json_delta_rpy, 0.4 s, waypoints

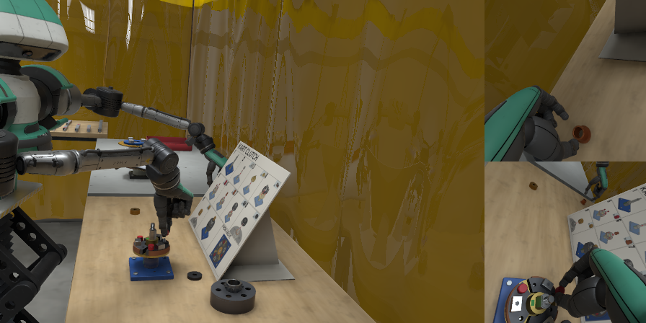R 448 -135 956, 1 0 -100, 25 97 0, 1, tips 15 35 125, 16 58 126, 7 44 64, -10 41 57, -22 41 52. L 579 401 919, -1 1 -100, -94 33 1, 20, tips 15 -22 124, 15 -71 126, 6 -44 74, -10 -40 66, -21 -39 60. Base. Camera 532 -1151 1337, 8 98 -20, 99 -6 9

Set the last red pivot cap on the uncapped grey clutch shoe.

{"right": {"position": {"x": -2.3, "y": -5.1, "z": -4.3}, "rotation": {"roll": -0.1, "pitch": 0.3, "yaw": 1.1}, "grip": 0.00, "thumb": {"thumb_x": 0.7, "thumb_y": 11.7, "thumb_z": -3.4}, "index": {"index_x": 1.7, "index_y": -10.9, "index_z": -3.5}, "middle": {"middle_x": 0.0, "middle_y": 0.7, "middle_z": -1.5}, "ring": {"ring_x": -0.5, "ring_y": 1.9, "ring_z": -1.4}, "little": {"little_x": 0.0, "little_y": 1.0, "little_z": -1.0}}, "left": {"position": {"x": 0.3, "y": 0.2, "z": -0.4}, "thumb": {"thumb_x": 0.0, "thumb_y": -0.1, "thumb_z": 0.0}, "index": {"index_x": -0.1, "index_y": -0.2, "index_z": 0.0}, "middle": {"middle_x": 0.0, "middle_y": 0.1, "middle_z": 0.0}, "ring": {"ring_x": -0.1, "ring_y": 0.4, "ring_z": -0.7}, "little": {"little_x": -0.6, "little_y": 0.0, "little_z": -0.5}}}
